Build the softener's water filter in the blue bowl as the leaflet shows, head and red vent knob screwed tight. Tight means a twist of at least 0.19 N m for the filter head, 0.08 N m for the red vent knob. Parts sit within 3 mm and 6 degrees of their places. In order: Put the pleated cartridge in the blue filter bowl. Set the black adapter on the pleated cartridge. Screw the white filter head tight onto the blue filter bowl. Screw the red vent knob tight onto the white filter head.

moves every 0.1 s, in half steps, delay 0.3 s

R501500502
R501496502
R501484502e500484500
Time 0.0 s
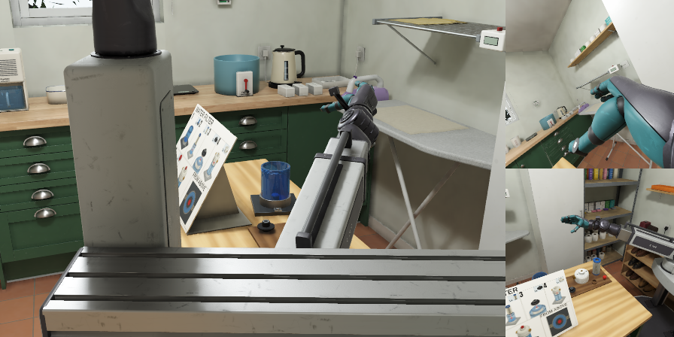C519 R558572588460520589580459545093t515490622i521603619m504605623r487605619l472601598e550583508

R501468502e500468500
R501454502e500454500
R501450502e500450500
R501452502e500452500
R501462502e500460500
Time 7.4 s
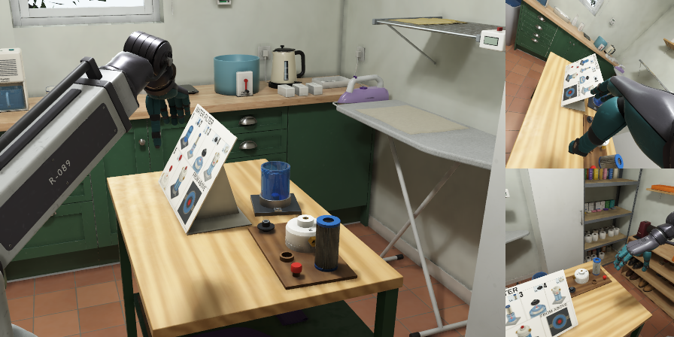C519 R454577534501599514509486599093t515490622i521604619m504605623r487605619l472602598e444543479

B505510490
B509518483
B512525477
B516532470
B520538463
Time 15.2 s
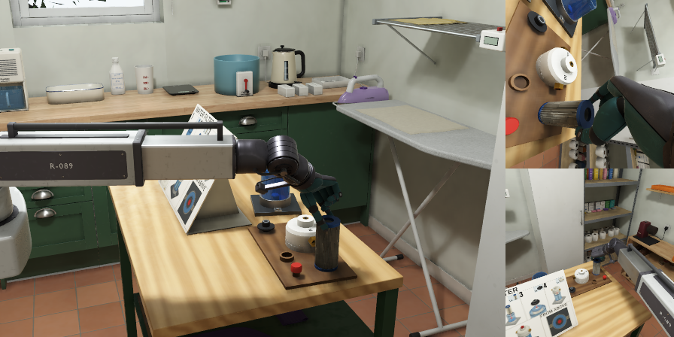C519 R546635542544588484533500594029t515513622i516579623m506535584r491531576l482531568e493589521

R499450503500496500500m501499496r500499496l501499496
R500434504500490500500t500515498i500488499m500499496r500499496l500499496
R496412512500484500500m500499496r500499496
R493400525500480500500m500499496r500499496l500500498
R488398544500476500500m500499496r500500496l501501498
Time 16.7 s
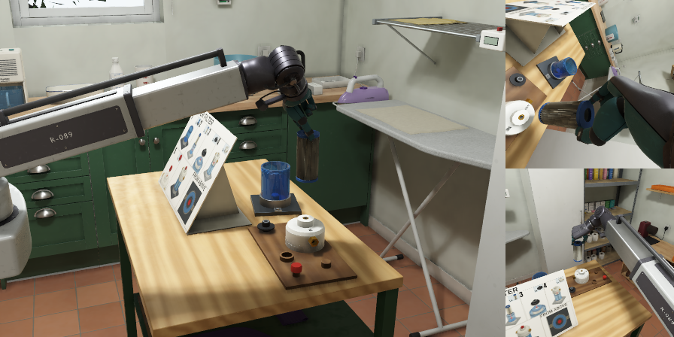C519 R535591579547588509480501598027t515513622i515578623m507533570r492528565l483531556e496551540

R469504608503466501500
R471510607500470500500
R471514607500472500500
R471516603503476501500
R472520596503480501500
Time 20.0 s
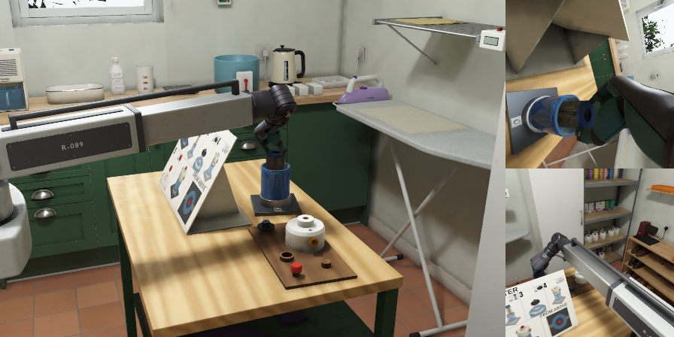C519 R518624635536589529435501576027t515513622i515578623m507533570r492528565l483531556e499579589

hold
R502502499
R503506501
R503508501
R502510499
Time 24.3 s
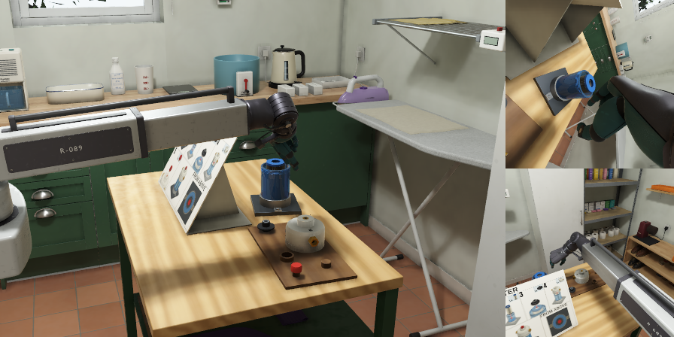C519 R528626607543589514469500595020t515520622i515574623m506536586r491532579l482533570e495581565

R449562465498520501500t500506500
R468546481498512501500t500503500i500497500
R488524492t500507498i500492499m500500498r500499497l501499499
R497508497t500502500i500501500m500500501r500500499l501500501
hold
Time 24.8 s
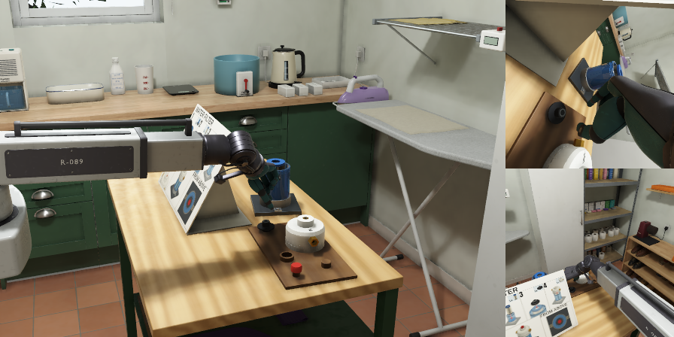C519 R513645591545589500500500600018t515520622i515572623m506536586r491532578l482533570e470597554

hold
Rl500500501
hold
hold
R501524502
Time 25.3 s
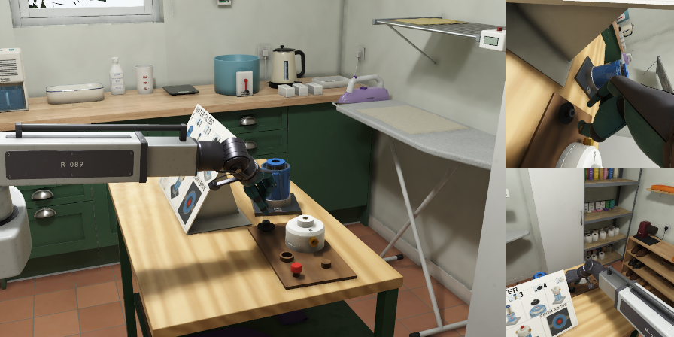C519 R511648590545589499502500600016t515523622i516572623m506536587r491532578l482532570e468599554

R501544502t500503500i500497500
R501550502500502500500t500506500i500494500
R500542500t500509500i500491499
R500526500t500505499
Rt500505500
R502502499t500502499i500501500m500500499
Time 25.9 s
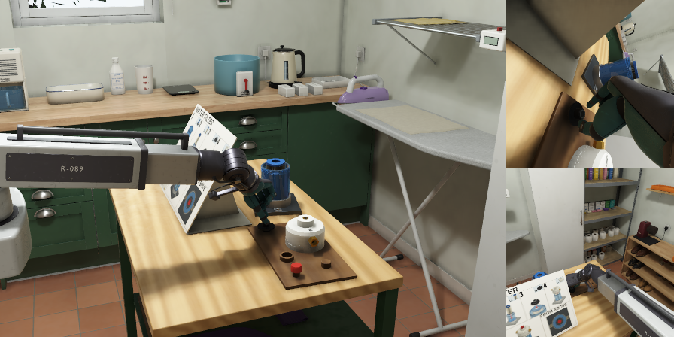C519 R511656591545589499503500600010t515527622i516568623m506536587r491532578l482532570e468605554

Rt501507497i501496499m500499497r500499497l501500499
Rt501511496i501490498m500498496r500499496l502499496
Ri501489498m500498496
Rm501498496r500499496l502500496
Rm501498496r500499496l502500496
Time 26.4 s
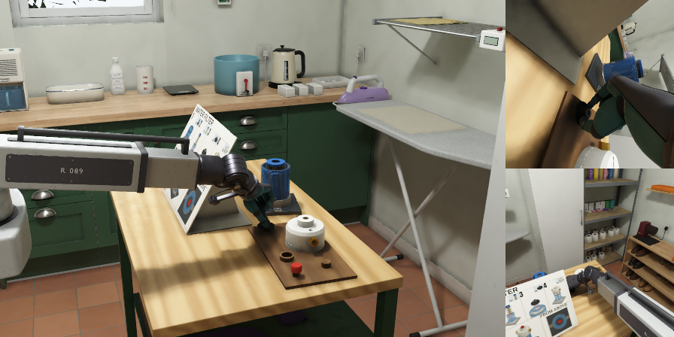C519 R511659591545589499503500600003t515532621i516565622m506536585r491531577l482532569e468608554

Rm500499496r500499496l501499496
Rm500499496r500499496l501499496
Rm500499496r500499496l500499496
Rm500499496r500499496
Rm500499496r500499496l500500498
Rm500500496r500500496l501501499
R500494500m500500497r500500496l501501499
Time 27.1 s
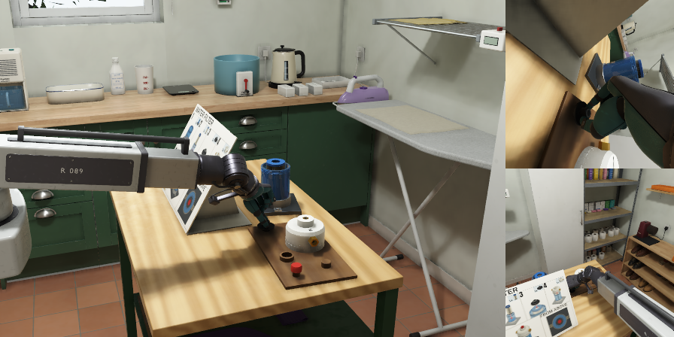C519 R511659591545589499503500600001t515532621i515564622m507532577r491529570l483530560e468608554

R500480500
R507464501501498502500m500500497r500500496
R516454502501494502500
R530444509500490500500
R548432521500486500500
R559426532500480500500
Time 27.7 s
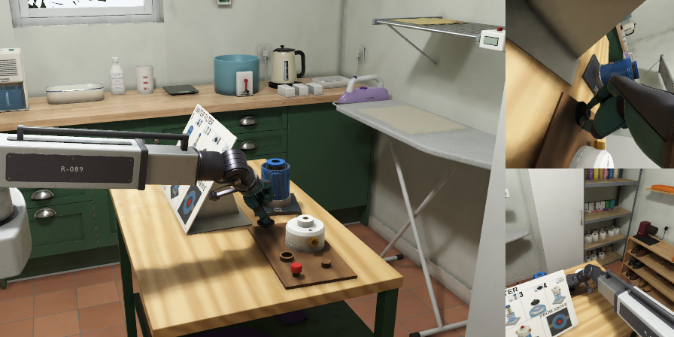C519 R511655591544590499502500600001t515532621i515564622m507532572r492529566l484531557e468605554

R564424539502474499500
R557424548502470499500
R545426557503470501500
R527428567501468502500
R509430574502466499500
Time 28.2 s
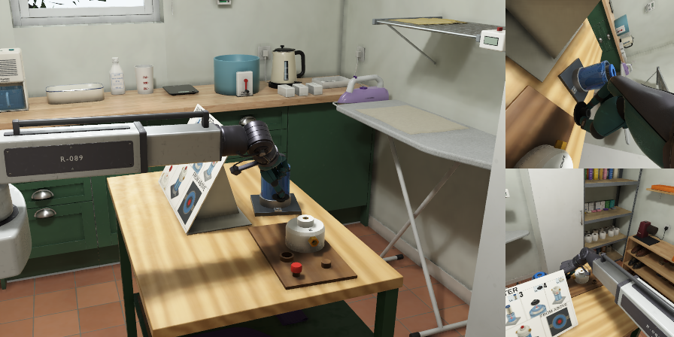C519 R523637597544590506487500599001t515532621i515564622m507532570r492529565l484531556e484590558

R490438580502468499500
R476448583503472501500
R469464587501474502500
R467488583500478500500
R473510565502484499500
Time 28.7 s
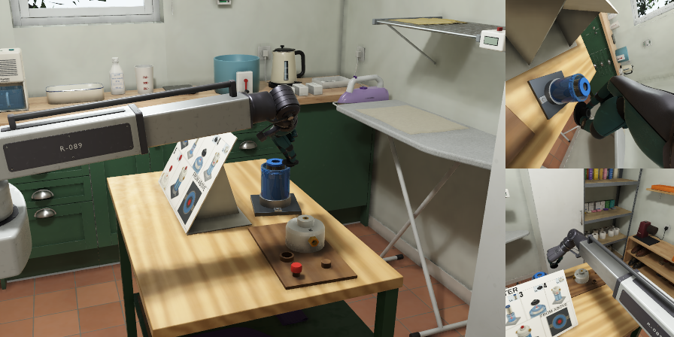C519 R527618616540590519459499591001t515532621i515564622m507532570r492529565l484531556e499574572

R480526536503490501500
R489526515501494502500
R494514502
hold
hold
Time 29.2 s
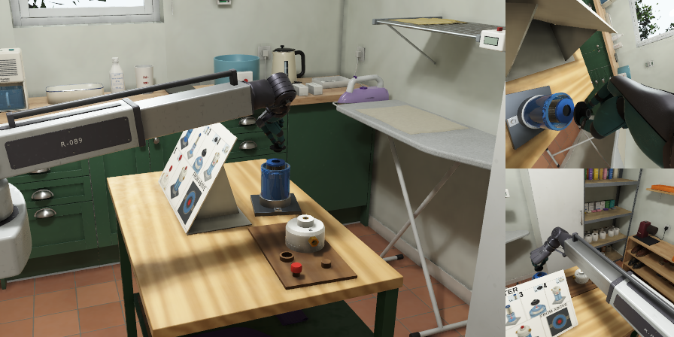C519 R520616634536590526444499583001t515532621i515564622m507532570r492529565l484531556e498573588

hold
R502500499
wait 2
R503510497
R503520497503500501500
R504522498
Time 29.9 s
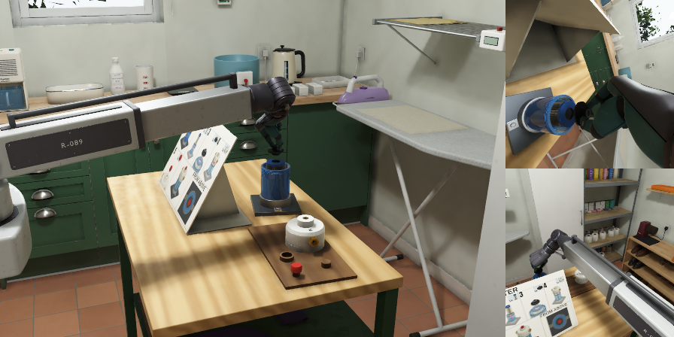C519 R519618635535590526443499582001t515532621i515564622m507532570r492529565l484531556e498574588

R502518499t502509498i502489498l500500501
hold
hold
Rt501511496i501492498
R501500497
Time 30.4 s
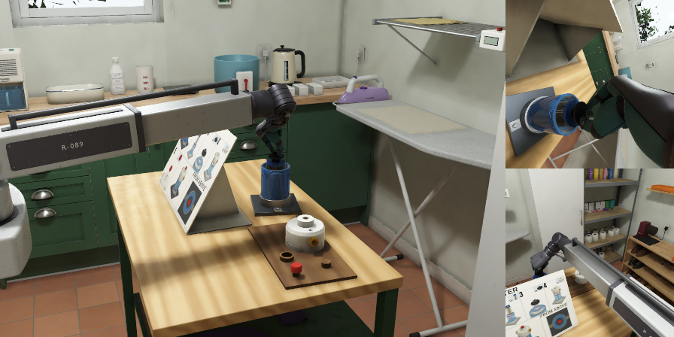C519 R519623635535590527443498582001t515531622i516563622m507532570r492529565l483531556e498578588

hold
R502500499
R500502500
R499506498
R498510496
R499510498
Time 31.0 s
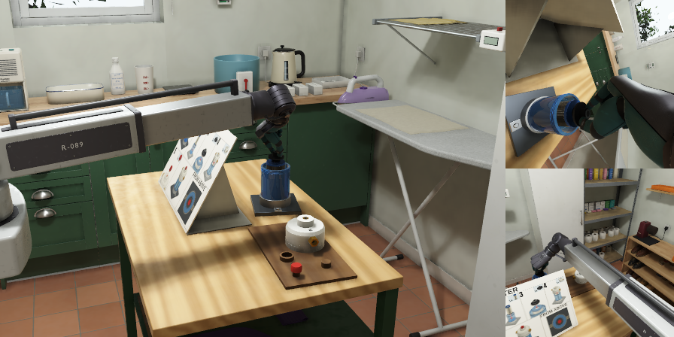C519 R519623635535590527443498582001t516531622i516562622m507532570r492529564l483531556e498579588

R499510498
R501510497
R501510497
R502510499
R500508500
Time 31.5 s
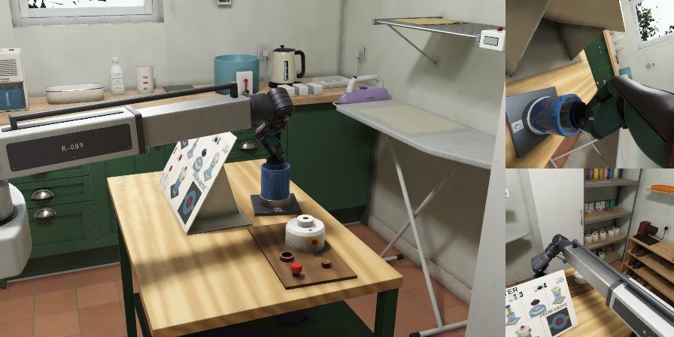C519 R519625635535590527443498582001t515531622i516562622m507532570r492529564l483531556e498580588

R502500499t503510497
hold
hold
hold
hold
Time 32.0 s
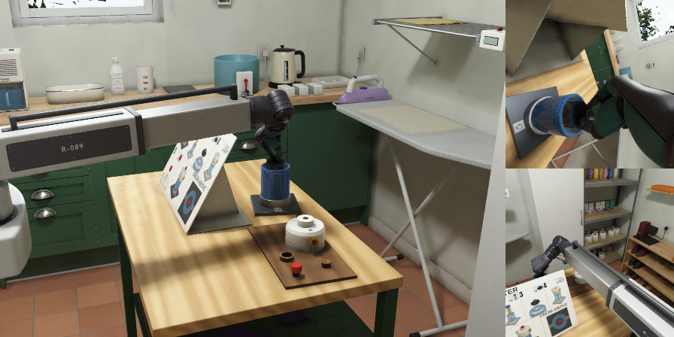C519 R519626635535590527443498582001t515531622i516563622m507532570r492529564l483531556e498582588

hold
R501500497500498500500t502508498i500493499
Rt501503499i500497499r500500499l500500501
R502500499501498502500t500499500i500501500r500500501l500500499
Rr499500500l501500500
Ri500501500r500500499l501500500
Rt500499500i500501500r500500499
Rt500497500i500503500
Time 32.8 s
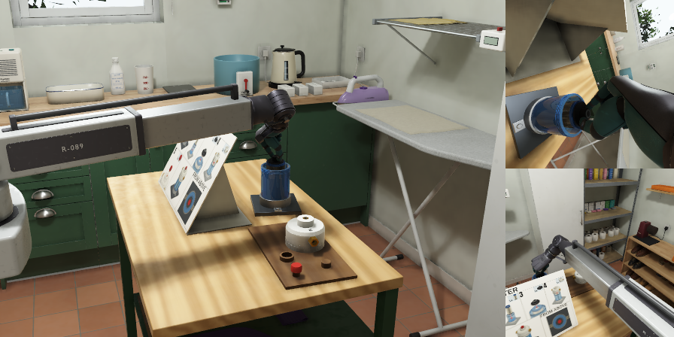C519 R519626635535590527442498581003t515530622i516563622m507532570r492529565l483531556e498581588

Rt501495500i500504500
Rt501495500
Ri500501500
R502496499t501493500i500504500m500500503r500501504l500500502
R501492497t500489500i499508500m500502510r500501506l500500508
R501476497t500489500i500510500m500501508l500500509
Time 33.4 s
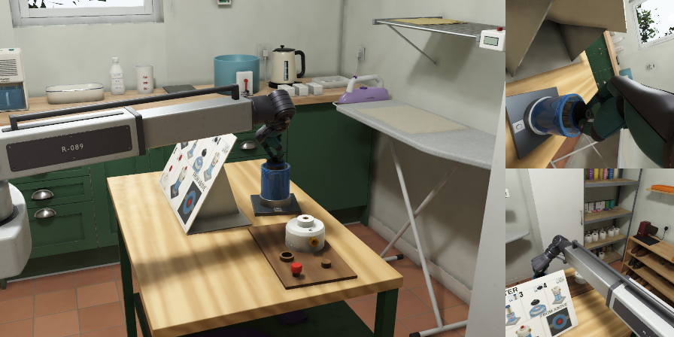C519 R519626635534590528442497581009t515526621i516568623m507532570r492529565l483531556e499581588

R503458492498502501500t499495500i499508500m499503508r500500506l499501509
R513454458496510506500i500504500m499502507r500500505
R524466417492518512500m500502507r499501503l500501504
R534488389490526517500r499501502
R537508379488532522500m500501503r500501502l500501502
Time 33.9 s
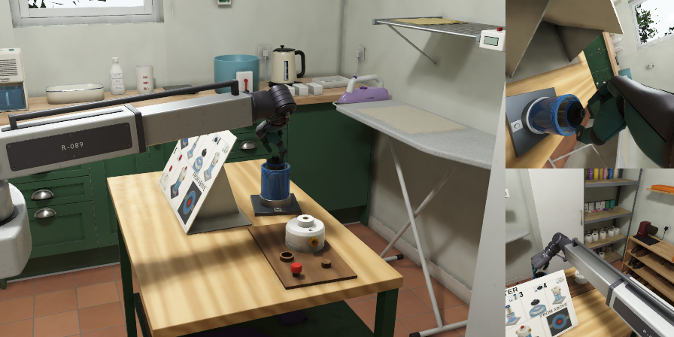C519 R519622634534590527442498582027t515514622i515578623m507534579r492530572l482531564e499577587

R538526376487536525500r500501502l500501502
R538536378487536527500l500501502
R539542380490536528500
R539546380492536527500
R535550390492530523500
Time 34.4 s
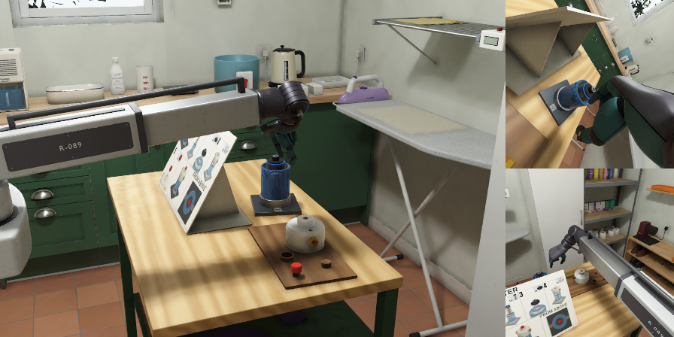C519 R526620607524596512464498593028t515515622i515580623m506536586r492531577l482532569e504574567

R531550401495524519500
R522544428496516512500
R514538455499510507500
R507522480
R502508495498502501500
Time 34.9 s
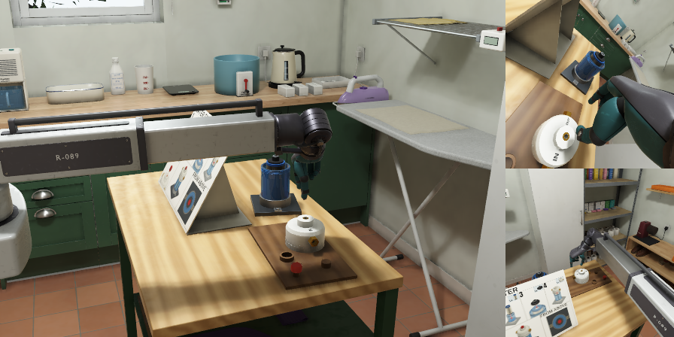C519 R535632577503600501492499600028t515515622i515580623m506536587r491531578l482532570e514583543

R500500500
hold
hold
Rt500498501i500503500m500502503
Rt500491502i501511499m499509516
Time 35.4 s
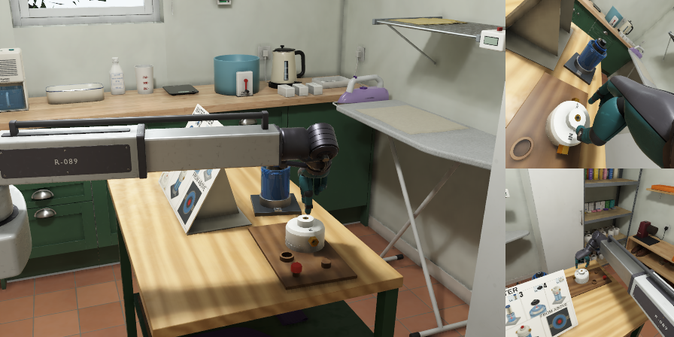C519 R536637571500600500497500600028t515515622i515580623m506536587r491531578l482532570e516587538

Rt500483501i504518498m498533532
Rt500480500i508519497m499552532
Rt501484499i506513497m500555518
Ri504506498m502536504
Rt500497499m502519499
Rm501507499
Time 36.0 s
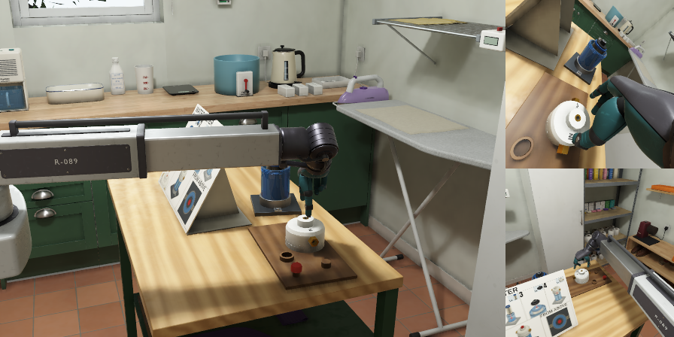C519 R536637571500600500497500600069t514498623i520597621m504567619r491531578l482532570e516587538

Rt500501500i500499501m500499500
R502508499t500505500i500496502m500493500
R502514499t500508500i500493502m500490500
R502518499t500510500i500491503m500490500
R500518500t500510500i500491502m500490500
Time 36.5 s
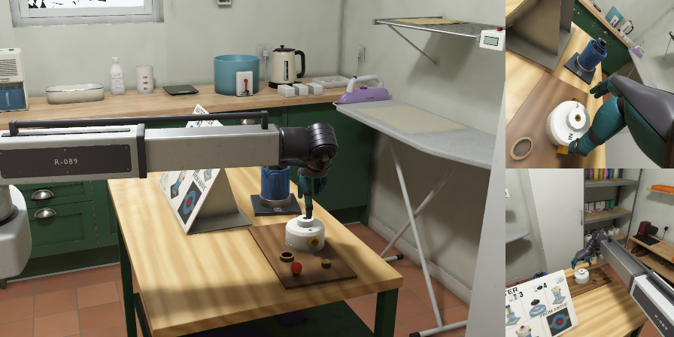C519 R536637571500600500497500600093t515490622i523603619m506604623r491531578l482532570e516587538

R500520500t500511500i500492502m500489500
R500520500t500511500i500492501m500489500
R502520499t500509500i500493501m500495500
R502518499t500507500i500494500m500496500
R500518500t500505500i500493500m500494500
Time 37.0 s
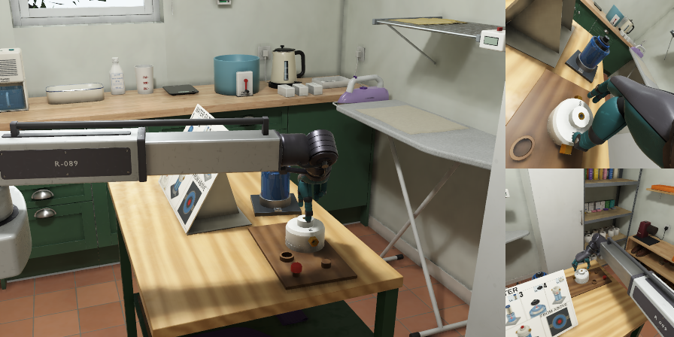C519 R536642571500600500497500600069t515505622i523591623m506588623r491531578l482532570e516591538

R500516500t500506500i500492500m500491500
R501512502t500506500i500491500m500489500
Rt500507500i500491500m500494500
Rt500506500i500492500m500495500
Rt500502499m500497499r500500499
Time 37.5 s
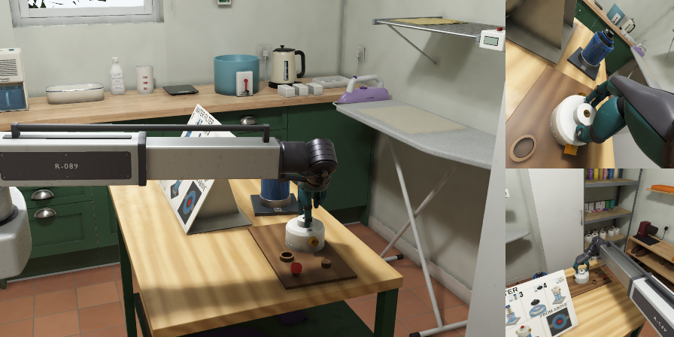C519 R536647571500600500497500600046t515516622i523579623m506577623r491531578l482532570e516596538

Rt501510496i499492498m500493497r500499496l501499497
Rt502518495i499489498m500489496l502499496
Rt501512497i499494499m500494498r500499496
Rr500499496l502500496
Rr500499496l501500496
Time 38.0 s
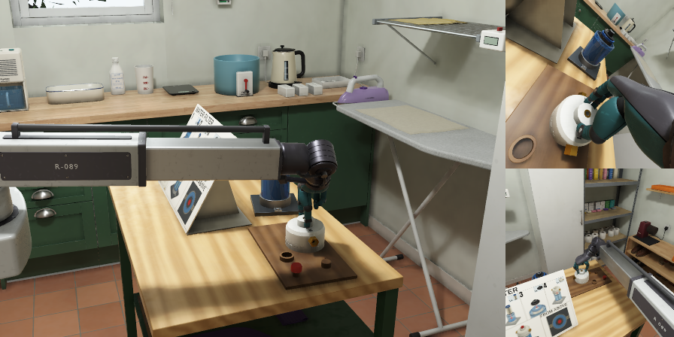C519 R537647571500600500497500600037t515519622i524571623m506570623r491531577l482532569e516596539

Rt501511498r500499496l501499496
R502492499r500499496l501499496
R502478499r500499496l501500496
R501462502t501516497i499489499m500490498r500499496
R499446507r500499496l500500498
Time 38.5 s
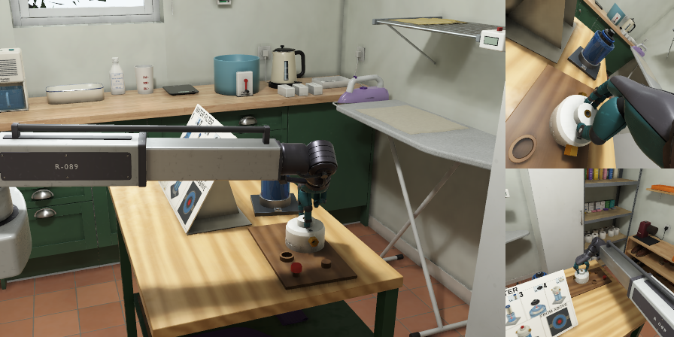C519 R537647571500600500497500600036t515519622i523571623m506570623r492529571l483531562e516596539

R495430519500502500500t501517496i499489498r500500496l500500499
R493416540500504500500t501520495m500490497
R489410558500506500500t501521495i499490498
R486412571501506502500t501522494i499489498m499489496r500501497
R484422578501506502500t502523494
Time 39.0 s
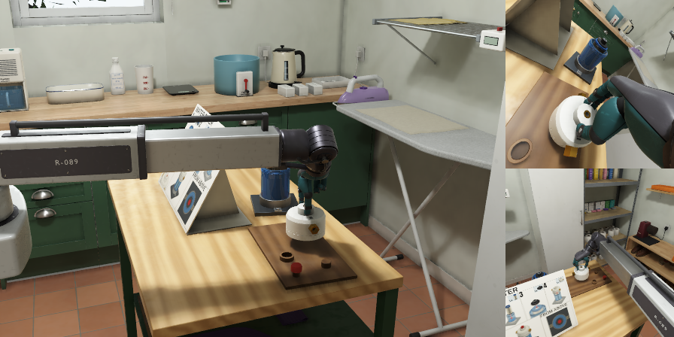C519 R536637573500600500498500600035t516518622i524569624m506568623r492528566l483531557e516587540

R483428585500506500500
R483432589500508500500
R482436594502508499500
R482442594502508499500t501521494
R481448596502506499500
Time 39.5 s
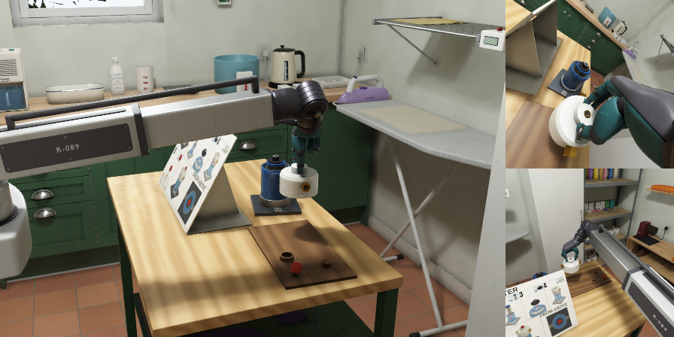C519 R532615591500600500503500600035t515519622i524569623m506568623r492529564l483531557e511568556

R481456601500506500500
R480462603501506502500
R479478602503506501500
R481502596502506499500
R485522580
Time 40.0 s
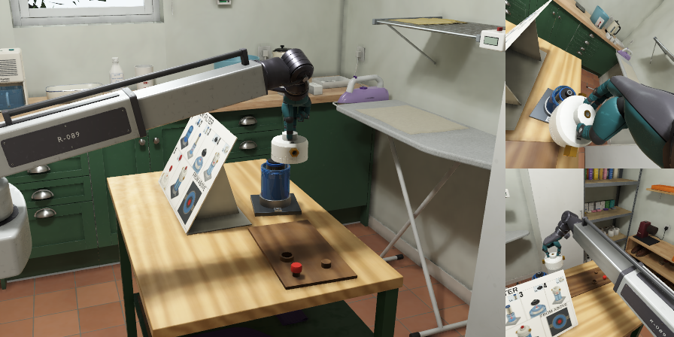C519 R527601617500600499510501600035t515519622i524569623m506568623r492529564l483531557e506556578

R491534547500504500500
R496532517
hold
R501502497
hold
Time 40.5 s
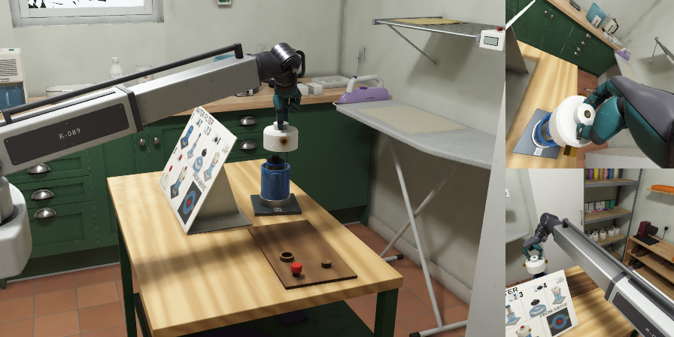C519 R523603639500600499514501599035t515519622i524569623m506568623r492529564l483531557e502557598

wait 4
R501496497
hold
Rt502520495m500489496
hold
hold
R490516487502500499500
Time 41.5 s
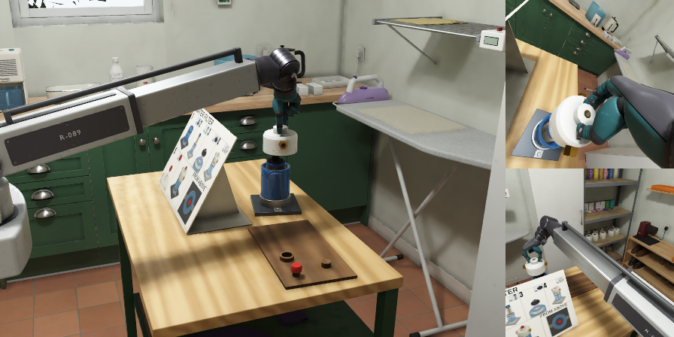C519 R523605639500600500514500599035t515519622i524569623m506568623r492529564l483531557e502559598

R479536476
R480546478502502499500
R491540489503502501500
R498524496
R501508497
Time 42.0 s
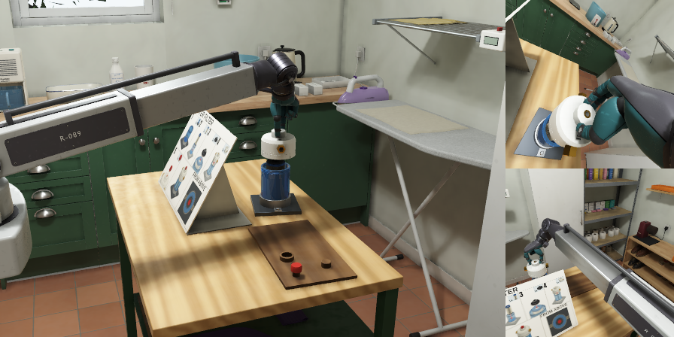C519 R521609637500600501515499599035t516519622i524569623m506568623r492529564l483531557e499563595

hold
hold
R501500497
R501504497
R502508499
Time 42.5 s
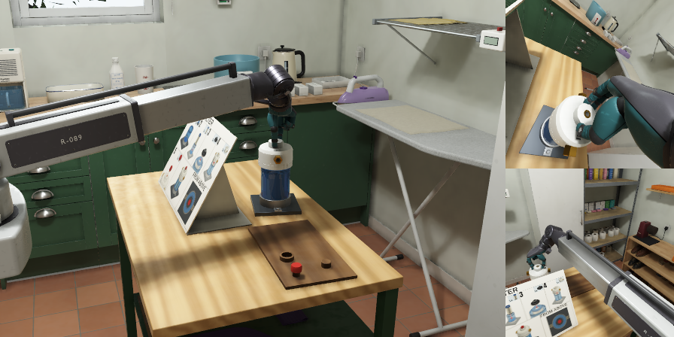C519 R520615636500600502515498599035t516519622i524569623m506568623r492529564l483531557e498568594

R500508500
R500508500
R501508497
R501506497
Rt500520495i497488497m500489496
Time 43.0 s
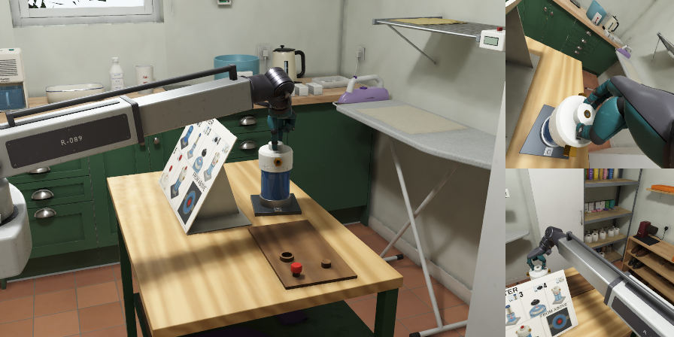C519 R520617636500600502515498599035t516519622i524569623m506568623r492529564l483531557e498570594

R501498497
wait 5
R501498497500540500500t501518496i499489498
R503498497500582500500t500517496m500490496
R502500495500602500500t500516497i499490498m500491497
R503500497499604498500t501515497
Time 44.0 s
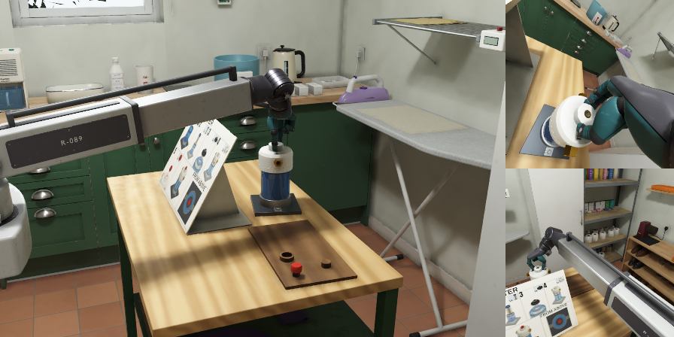C519 R519617636500600502515498599035t515519622i523569623m506568623r492529564l483531557e498570594

R503500497499604498500t501514497i498490498
R500500496499602498500
R500500496499602498500i498491498m500491497
R500500496497604499500t501515497
R500500496498604501500
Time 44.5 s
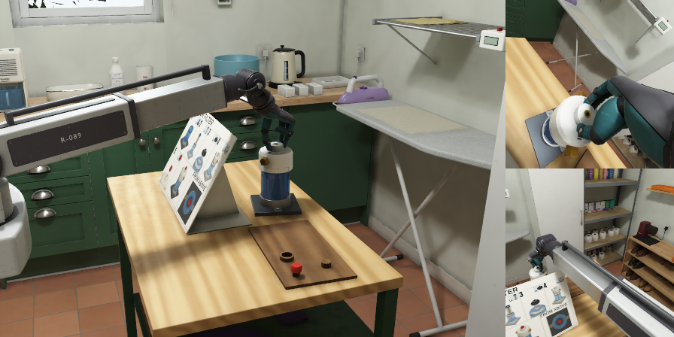C519 R520617636500600501584499554035t515519622i524569623m506569623r492529564l483531557e479570601

R500500496498604501500t501514497
R500500496498604501500
R500502496498598501500t501510498i499493499m500494498
R499500498497566499500t500504500i500498500m500498500r500500499
Rt500501500i500501500m500501500r500500501l499500500
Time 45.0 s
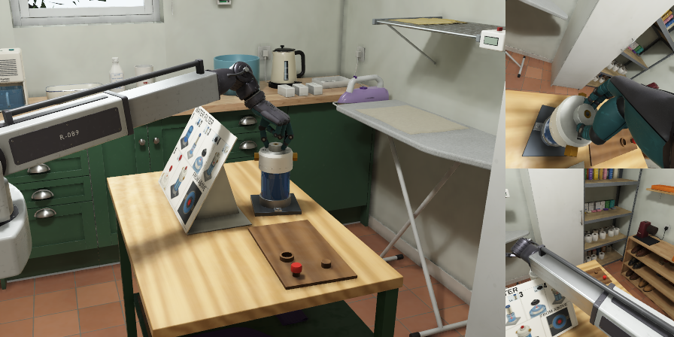C519 R520617635501600501594499465035t515519622i524569623m507569623r492529564l483531557e474570623

R500502500499486503500t501500500i500501500m500501500r499500500l499500500
R500502500499452503500t501500500i500501500m500501500r500500499l501500500
R502500499501416502500t500499500i500501500m500501500r500500499l501500500
R500498500501392502500t499497500i500503500m500503500
R500498500502380499500t499496500i500504500m500504500
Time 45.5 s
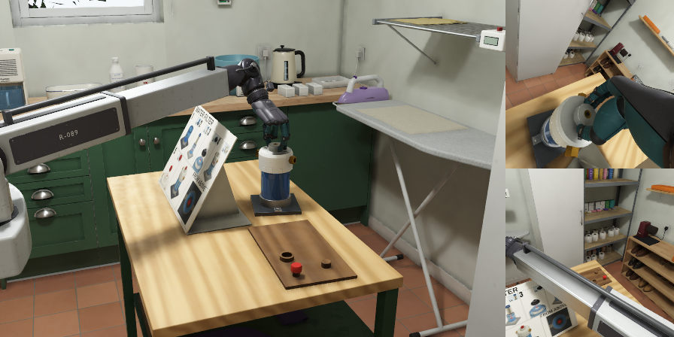C519 R520617635502600500571499429038t515517622i524571623m507570623r492529565l482531557e480570634

R500498500502376499500t500497500
R499498498502376499500t500500499r500500501l500500501
R501496497503376501500t500503500i500502500m500503500r500501507l500500506
R501496497503376501500t500504500m500503499r499501506l500499507
R502496499504376500500l500501508
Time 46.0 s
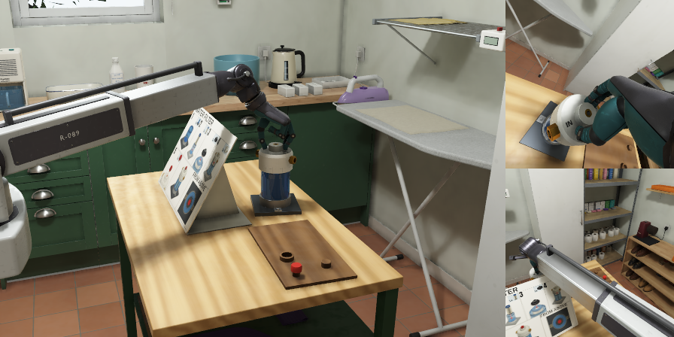C519 R520618635500600499599500515046t515513622i524575623m507575624r492529564l483531556e474570611

R502498499504376500500t500502500r499501503
R504498500504380500500i500496500m500498500r500502507l500502508
R504498500503400501500t500504500i500493500m500495500r500501506
R502498499502426504500t500505500
R499498498502458504500i499498500m500495500
